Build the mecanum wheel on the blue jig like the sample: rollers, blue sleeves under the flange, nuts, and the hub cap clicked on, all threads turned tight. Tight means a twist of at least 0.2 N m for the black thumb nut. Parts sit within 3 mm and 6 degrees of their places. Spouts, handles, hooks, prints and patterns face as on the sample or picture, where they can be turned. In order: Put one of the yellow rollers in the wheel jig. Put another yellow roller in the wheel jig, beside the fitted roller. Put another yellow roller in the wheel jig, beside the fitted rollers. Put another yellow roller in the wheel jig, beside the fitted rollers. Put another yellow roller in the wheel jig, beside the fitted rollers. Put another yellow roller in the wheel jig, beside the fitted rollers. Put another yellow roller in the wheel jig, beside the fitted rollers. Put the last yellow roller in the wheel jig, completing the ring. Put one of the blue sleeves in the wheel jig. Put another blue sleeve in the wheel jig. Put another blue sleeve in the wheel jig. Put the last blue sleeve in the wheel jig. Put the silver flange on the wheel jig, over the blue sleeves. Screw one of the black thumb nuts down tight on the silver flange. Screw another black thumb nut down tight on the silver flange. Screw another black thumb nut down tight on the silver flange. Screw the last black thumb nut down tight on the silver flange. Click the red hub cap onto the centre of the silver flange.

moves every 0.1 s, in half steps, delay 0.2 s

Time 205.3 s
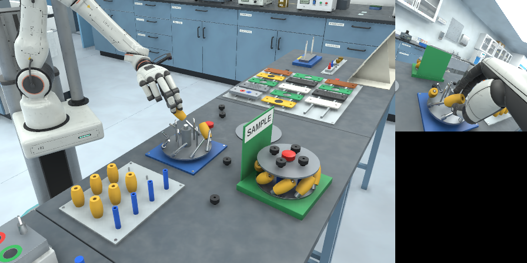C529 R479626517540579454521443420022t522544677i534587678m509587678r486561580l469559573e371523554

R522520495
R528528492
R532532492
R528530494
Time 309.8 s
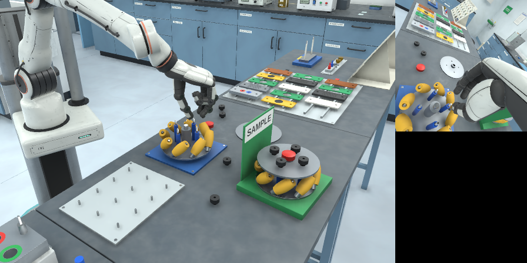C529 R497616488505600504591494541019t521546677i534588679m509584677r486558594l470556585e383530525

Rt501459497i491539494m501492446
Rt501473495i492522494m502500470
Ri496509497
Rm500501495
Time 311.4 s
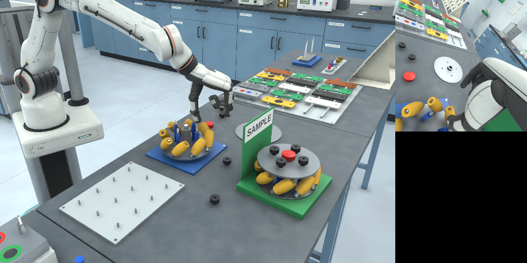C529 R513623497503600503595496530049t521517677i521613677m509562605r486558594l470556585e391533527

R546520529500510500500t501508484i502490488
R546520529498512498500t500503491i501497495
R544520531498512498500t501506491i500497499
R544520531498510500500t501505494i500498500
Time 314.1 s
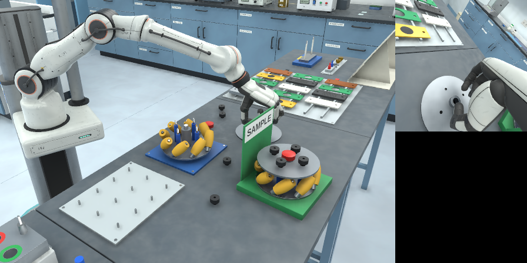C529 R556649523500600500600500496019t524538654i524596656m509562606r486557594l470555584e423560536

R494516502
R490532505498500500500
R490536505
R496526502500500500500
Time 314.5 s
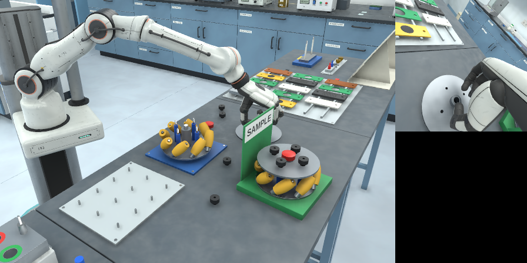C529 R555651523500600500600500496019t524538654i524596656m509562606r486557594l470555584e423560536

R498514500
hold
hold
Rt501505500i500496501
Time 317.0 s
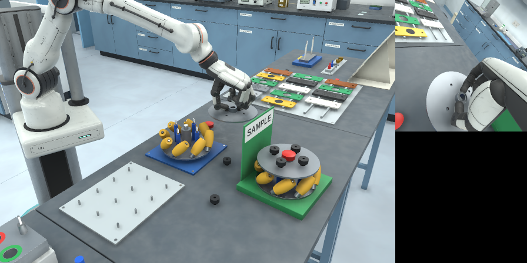C529 R527627511501600500600499493012t524542655i525587657m509563590r486560580l469560572e399536536

R405464456
R403474456502502504500
R405490456
R411510458500502502500
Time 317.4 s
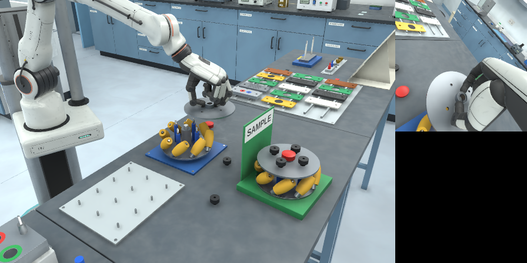C529 R507619502501600500600499492012t524542655i525587657m509564589r485561579l469560572e382527537

R432526469
R461536483
R488530495
R496514498
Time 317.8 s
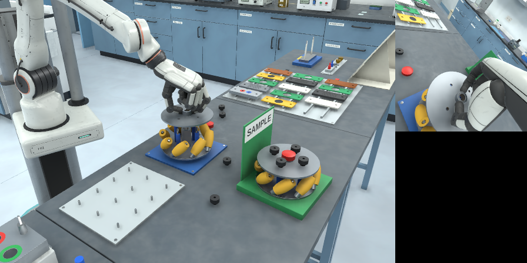C529 R490623494501600500600499490012t524542655i525587657m509564589r485561579l469560572e370523538

hold
hold
R498504500498502500500
R498514500498502498500
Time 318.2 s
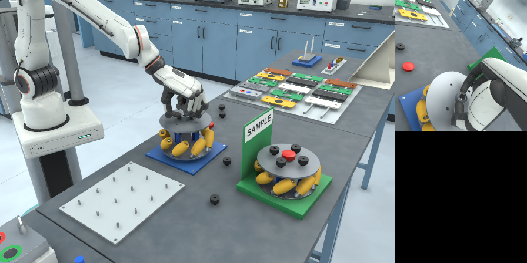C529 R490626494500600500600500491012t524542655i525587657m509564589r485561579l469560572e371523537

R498516500498500498500
R498510500
R498508500
R496512502
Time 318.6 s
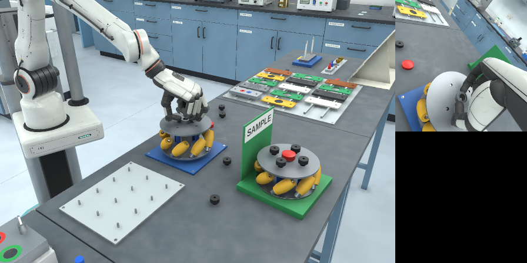C529 R490629493501600499599499490012t524542655i525587657m509564589r485561579l469560572e372523537

R496514502
R498514500
R498508500
hold
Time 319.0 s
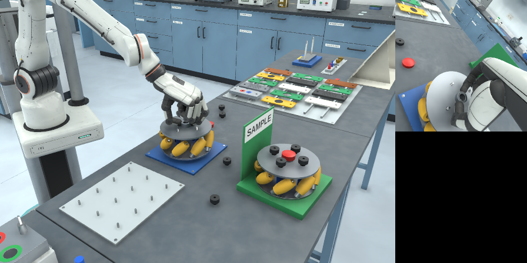C529 R490633494501600499599499490012t524542655i525587657m509564589r485561579l469560572e373524537

hold
R496498500
R496500500t501507497i501493497
Rt500502499i500497499
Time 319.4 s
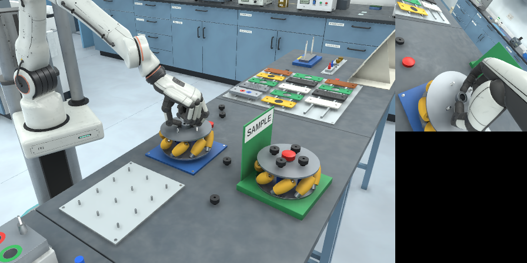C529 R490633494501600499599499490012t524542655i525587657m509564589r485561579l469560572e373524536

R498498500t500499500i500501500
Rt500499500
R498496500t500499500i500502500
R498480500t500498500i500502500
R498460500t500495500i499507500m500499502r500499502l500499502
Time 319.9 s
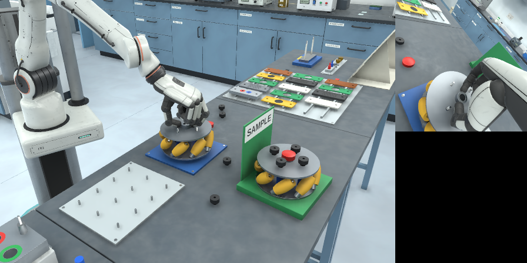C529 R490633494501600499599499490015t524540655i525588657m509564589r485561579l469560572e373524536

R496442500m500499508r500500505
R498438500t500499500m500499508r500498505l501497507
R498444500m500500509r501495506l501499504
R498458500m500499508r500497506l501498507
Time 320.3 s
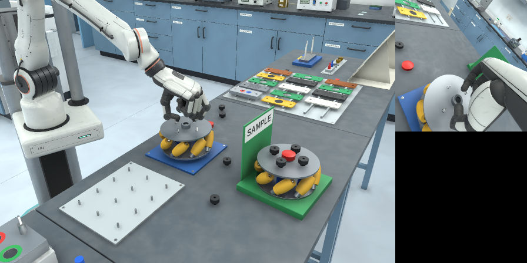C529 R490626494501600499599499490022t523536655i524595657m509563592r485560582l468559574e371523538

R498478500m500499506r500498505l501499506
Rm500499504l501498504
R498498500r500500503l501500502
hold
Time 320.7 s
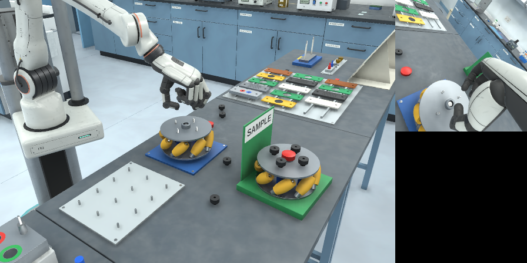C529 R490617494501600499599499490021t524536655i524596657m509562604r486556590l469556582e368522539

hold
Rt501497505i500506507m499500506
Rt500484516i500521518m498504527
Rt501466521i506540520m498533558r500501501
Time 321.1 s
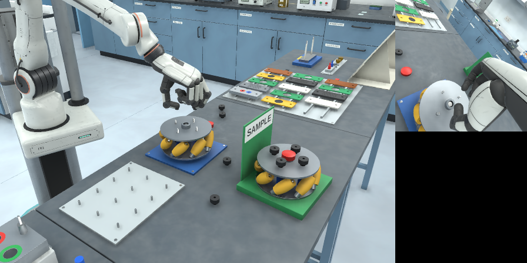C529 R490617494501600499599499490021t524536655i524596657m509561606r486556593l470556584e368522539

Rt501457513i508541510m500576561
Rt499468503i507521502m502570537
Rt497485498i505508498m502549509
Rt497494498i503503499m501521500
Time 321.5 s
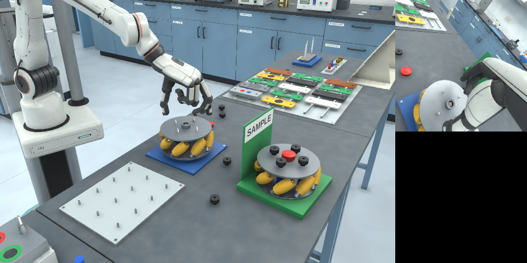C529 R490617494501600499599499490115t525494677i530644678m507617676r486557594l470556584e368522539

Rm500510500
Rm500503500
hold
hold
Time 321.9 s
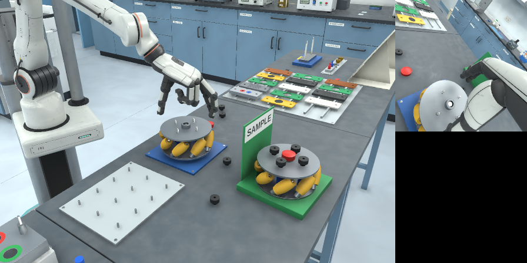C529 R490617494501600499599499490136t521484675i534648677m509649678r486557594l470556584e368522539

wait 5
R499498490500502500500t500510502i500494501m500497500
R503500480500506498500t500515502i500488501m500491500
R506500470500510498500t500516501i500486500m500488500
R507502461500512500500t500511500i500489500m500488500
R511504453500514500500t500511500i500489500m500488500
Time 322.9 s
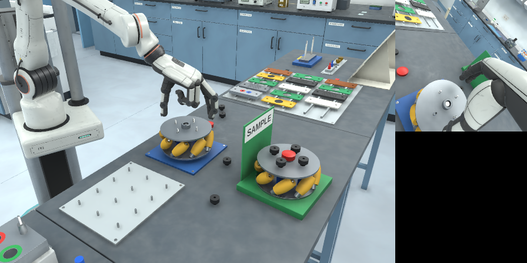C529 R491618491502600499599498487122t521497677i534638678m509642678r486557594l470556584e369523538

R515506449500518498500t500513500i500487500m500488500
R514508447500518498500t500513500i500488500m500488500
R514508445498518498500t500510500i500488500m500488500
R514510443498518498500t500509500i500488500m500488500
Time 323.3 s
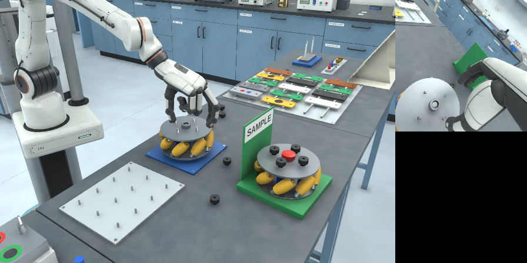C529 R494619481502600500597498475090t521513677i534621678m509626678r486557594l470556584e373524535

R514512447498518498500t500509500i500488500m500488500
R512512447498518498500t500509500i500488500m500488500
R514512447498518498500t500509500i500488500m500488500
R514514447498518498500t500509500i500495500m500488500
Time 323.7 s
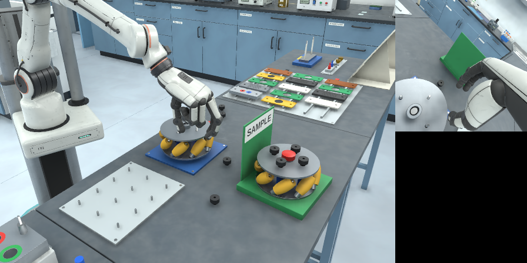C529 R497622468502600499593498462061t521525677i534606678m509610678r486557594l470556584e379527530

R514514447498518500500t500509500i500495500m500495500
R512514447498518498500t500504500m500495500
R512516447498516498500t500504500
R512516447498516498500t500503499i500498499m500496499r500500499
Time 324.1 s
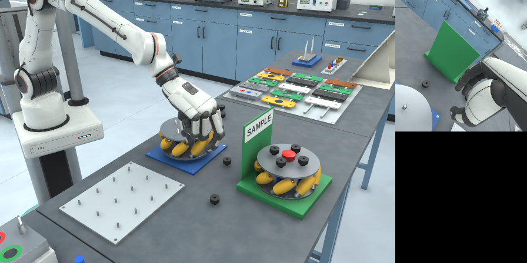C529 R501625456501600499587498450040t521536677i534596678m509598678r486557594l470556584e386531525

R514516447498518498500t500502500i500499500m500499500r500500501
R515518449498518498500r500500501
R515520449498518498500i500501500
R513522449498518498500
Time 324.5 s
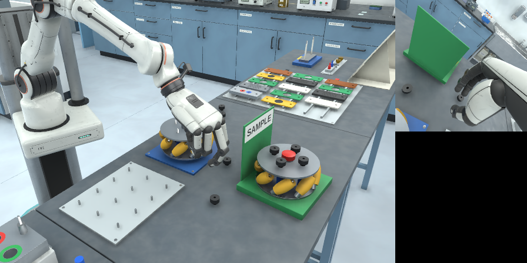C529 R504630444502600499579498439034t522539677i534594678m509595678r486557594l470556584e392536520

R513522451498516498500
R513524453498514498500
R511524459498514500500
R506526472498510500500
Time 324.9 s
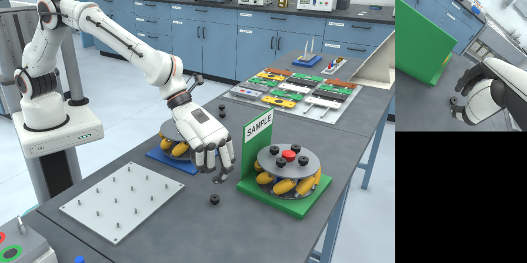C529 R508635433502600498571497430034t522539677i534595678m509595678r486557594l470556584e398543514

R503526486
R498522496498502498500
R496516500
R498508502
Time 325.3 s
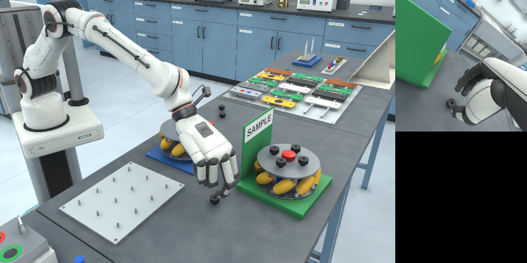C529 R509641428502600498567497426034t522539677i534595678m509595678r486557594l470556584e402548510

hold
hold
hold
R496512502
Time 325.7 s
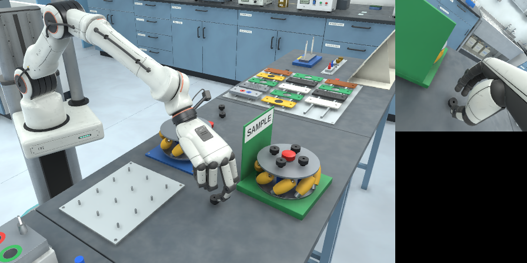C529 R509643428502600497566497425034t522539677i534595678m509595678r486557594l470556584e403549510

R496528502
R496534502
R498526502
R498514502
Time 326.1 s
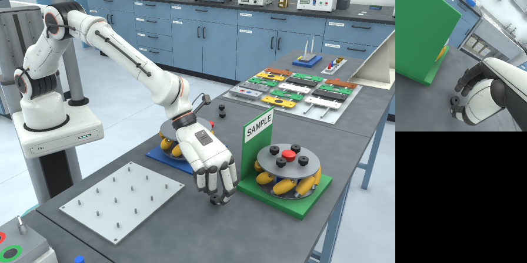C529 R509647428502600497566497425034t522539677i534595678m509595678r486557594l470556584e403550510

R498504500
hold
hold
Rt500504500i500498501m500497500
Rt500506500i500496501m500495500
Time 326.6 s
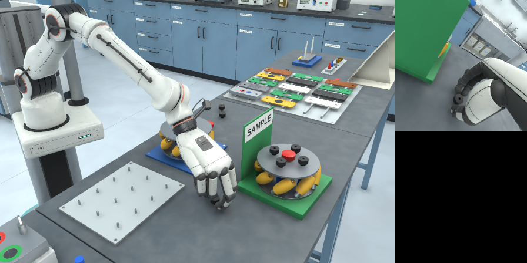C529 R509650428502600497567497425034t522539677i534595678m509595678r486557594l470556584e404551509

Rt500506500i500495500m500495500
Rt500505500i500493500m500494500
Rt500505500i500493500m500495500
Rt500502500i500494500m500494500
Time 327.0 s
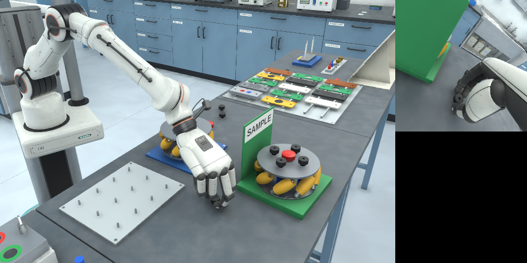C529 R509650428502600497566497425023t522545677i534590678m509590678r486557594l470556584e404551509

Rt500504499i499497499m500498499r500500499
Rt501510497i499496498m500497498r500501497l500500498
Rt502517495i499494498m500495497r500500496l501500496
Ri499493498m500494497r500500496
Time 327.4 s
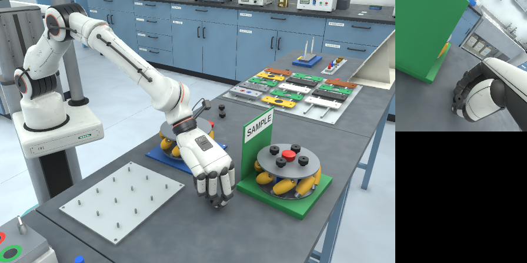C529 R509650428502600497566496425019t521545677i534586679m509586678r486557594l470556584e404551509

R496492500t501516495i498491497m500492497r500500496l501501496
R496474502r500500496l501501496
R495452508500504500500r500501496
R484438535500514500500r500501496l500501497
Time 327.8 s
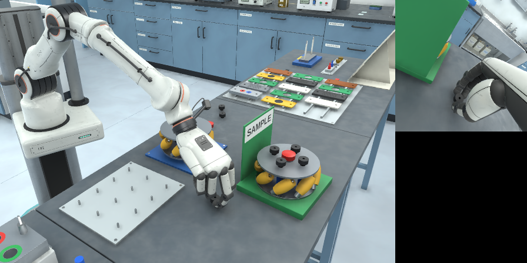C529 R509650428502600497567497425017t521548677i534586678m509586678r486557588l470557579e404550509

R474434562500526500500
R467434576500532502500t502516496r499501496l500501497
R465440581500534502500
R464450585500536502500r499501497l500501498
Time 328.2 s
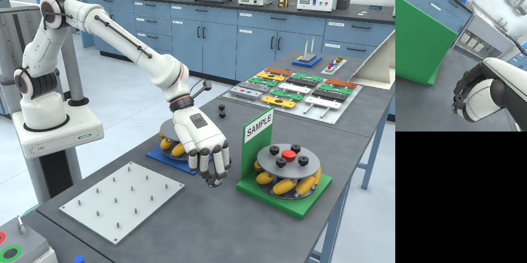C529 R506637437503600497556496417017t521547677i534586678m509586678r486558584l470558575e399543516

R464458587500536504500
R464460587502538504500t503516495r500502498l500501499
R464462585502538504500
R462466585502536504500
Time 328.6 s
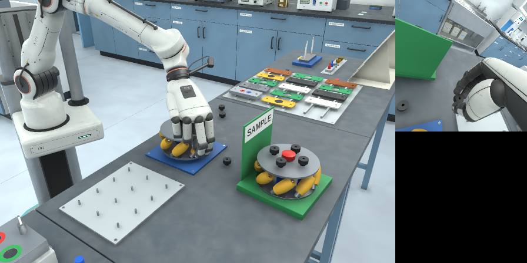C529 R499626455502600496531495405017t521547677i534585678m509586678r486559580l469559573e392534528

R462470587502536504500
R464470587502536504500
R464474587502536504500
R464480587502536504500
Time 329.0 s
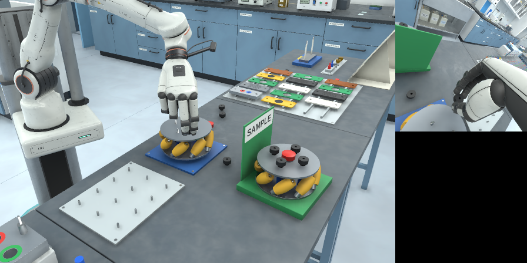C529 R491619473501600496504496400017t522547677i534586678m509586678r486560580l469560572e388529537

R464488585502536504500
R464498583502536504500
R467508574502532504500
R479524548502520504500
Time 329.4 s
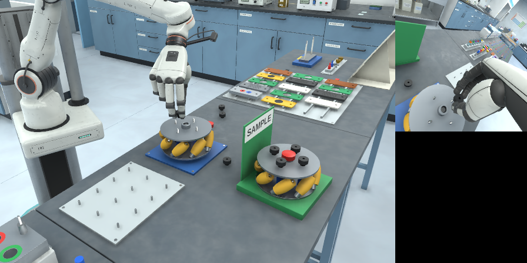C529 R484615492500600495477496403017t522547677i534586678m509586678r486560580l469560572e387528543

R489534521
R494526504504502504500
hold
hold
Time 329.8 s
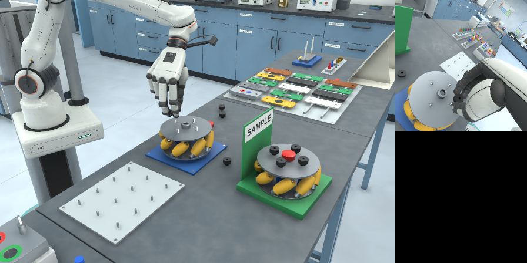C529 R481620500498600496465496406017t522547677i534586678m509586678r486560579l469560572e389529545

R498506502
R500516504500502498500
R500518504
R498514500
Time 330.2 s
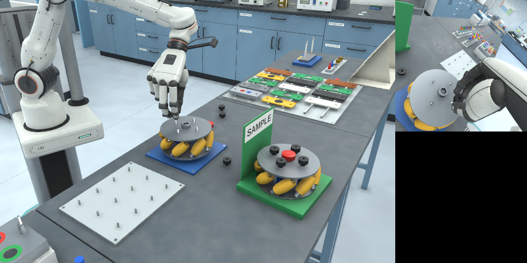C529 R481622501498600497465497406017t522547677i534586678m509586678r486560579l469560572e389529545

hold
R496502500
hold
hold
